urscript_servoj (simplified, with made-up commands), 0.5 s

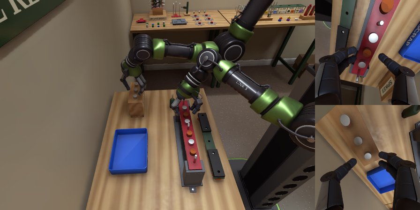R joints -5 17 84 -20 -67 -149, 635 -203 161, 0 0 -100, -92 40 0, 51, tips 0 -34 145, 12 34 146, -12 34 146. L joints -49 2 103 -36 -86 -119, 405 -53 152, -1 1 -100, 96 28 0, 51, tips 0 35 145, 12 -33 146, -12 -33 146. Torso joints 809. Base. Camera 513 455 684, 2 -72 -69, -100 1 -3
right: servoj([-0.0944, 0.3030, 1.4706, -0.3467, -1.1646, -2.5948])
right: rq_move(152)
right: set_thumb([0.000, -0.034, 0.145])
right: set_index([0.012, 0.034, 0.146])
right: set_middle([-0.012, 0.034, 0.146])
left: servoj([-0.8548, 0.0304, 1.7951, -0.6247, -1.5062, -2.0694])
left: rq_move(152)
left: set_thumb([0.000, 0.035, 0.145])
left: set_index([0.012, -0.033, 0.146])
left: set_middle([-0.012, -0.033, 0.146])
set_torso([0.809])
set_base([0.000, 0.000, 0.0000])

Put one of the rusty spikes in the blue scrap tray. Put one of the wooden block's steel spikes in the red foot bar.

right: servoj([-0.0953, 0.3020, 1.4708, -0.3478, -1.1624, -2.5936])
right: rq_move(151)
right: set_middle([-0.012, 0.034, 0.147])
left: servoj([-0.8541, 0.0211, 1.7641, -0.6269, -1.4673, -2.0420])
left: rq_move(151)
left: set_thumb([0.000, 0.034, 0.145])
left: set_index([0.012, -0.034, 0.146])
left: set_middle([-0.012, -0.034, 0.146])
set_base([0.000, 0.000, 0.0005])
